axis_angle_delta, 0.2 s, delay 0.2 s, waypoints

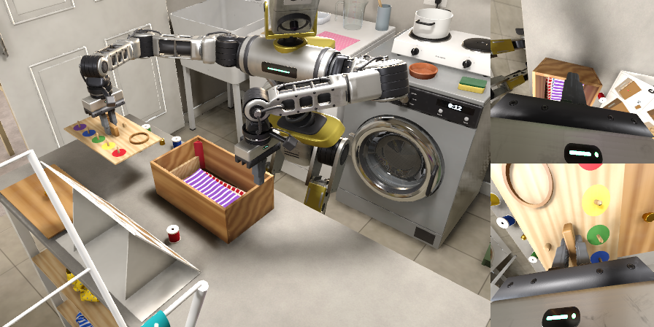R 442 -411 159, 0 0 -100, 98 -19 0, 14. L 459 133 182, 0 0 -100, 98 -20 0, 0. Base. Camera 1171 576 852, -67 -45 -59, -53 85 -5

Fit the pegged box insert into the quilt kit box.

right position: -0.2 3.5 0.4; rotation: -0.20 -0.07 0.98 0.6; gripper: 0.0
left position: 0.0 -0.1 0.0
base: 0.0 0.0 0.0
